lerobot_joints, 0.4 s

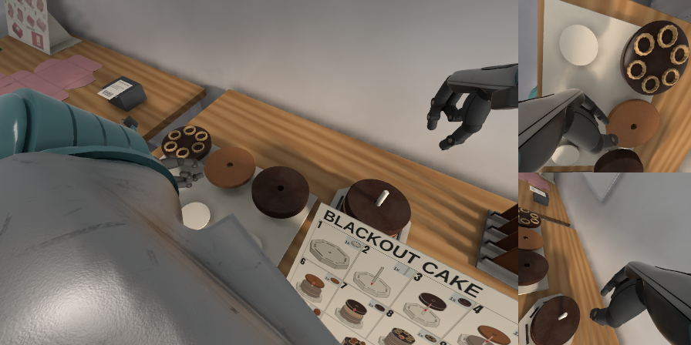R joints 89 2 -73 75 71 -69 17, 500 119 1197, 0 0 -100, 58 82 0, 16, tips 15 25 125, 15 69 125, 7 43 75. L joints -51 18 50 120 76 -63 128, 209 475 969, 92 -26 -28, 27 -7 96, 12, tips 15 -28 124, 15 -66 125, 6 -43 74. Torso joints 435. Base. Head 52 52. Camera 78 59 1485, 38 48 -79, 79 -62 0
{"right_j1.pos": 88.8, "right_j2.pos": 1.8, "right_j3.pos": -73.1, "right_j4.pos": 74.8, "right_j5.pos": 70.9, "right_j6.pos": -69.4, "right_j7.pos": 17.2, "right_grip.pos": 17, "right_thumb_x.pos": 15.1, "right_thumb_y.pos": 24.6, "right_thumb_z.pos": 124.5, "right_index_x.pos": 15.0, "right_index_y.pos": 68.9, "right_index_z.pos": 125.4, "right_middle_x.pos": 6.6, "right_middle_y.pos": 43.3, "right_middle_z.pos": 74.7, "left_j1.pos": -51.4, "left_j2.pos": 17.5, "left_j3.pos": 50.3, "left_j4.pos": 120.5, "left_j5.pos": 75.9, "left_j6.pos": -62.5, "left_j7.pos": 128.0, "left_grip.pos": 12, "left_thumb_x.pos": 15.0, "left_thumb_y.pos": -27.7, "left_thumb_z.pos": 124.2, "left_index_x.pos": 15.1, "left_index_y.pos": -65.8, "left_index_z.pos": 125.1, "left_middle_x.pos": 6.3, "left_middle_y.pos": -43.4, "left_middle_z.pos": 74.3, "t1.pos": 435.4, "forward.pos": 0.0, "left.pos": 0.0, "turn_left.pos": 0.0, "pan.pos": 51.8, "tilt.pos": 52.1}

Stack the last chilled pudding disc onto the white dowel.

{"right_j1.pos": 88.8, "right_j2.pos": 1.7, "right_j3.pos": -73.1, "right_j4.pos": 74.8, "right_j5.pos": 70.9, "right_j6.pos": -69.4, "right_j7.pos": 17.2, "right_grip.pos": 17, "right_thumb_x.pos": 15.3, "right_thumb_y.pos": 25.2, "right_thumb_z.pos": 124.5, "right_index_x.pos": 15.0, "right_index_y.pos": 69.0, "right_index_z.pos": 124.9, "right_middle_x.pos": 6.6, "right_middle_y.pos": 43.3, "right_middle_z.pos": 74.8, "left_j1.pos": -49.2, "left_j2.pos": 13.8, "left_j3.pos": 48.9, "left_j4.pos": 115.4, "left_j5.pos": 73.8, "left_j6.pos": -58.2, "left_j7.pos": 126.2, "left_grip.pos": 13, "left_thumb_x.pos": 15.1, "left_thumb_y.pos": -27.5, "left_thumb_z.pos": 124.2, "left_index_x.pos": 14.8, "left_index_y.pos": -66.2, "left_index_z.pos": 125.1, "left_middle_x.pos": 6.2, "left_middle_y.pos": -43.3, "left_middle_z.pos": 73.6, "t1.pos": 435.4, "forward.pos": 0.0, "left.pos": 0.0, "turn_left.pos": 0.0, "pan.pos": 51.8, "tilt.pos": 52.1}
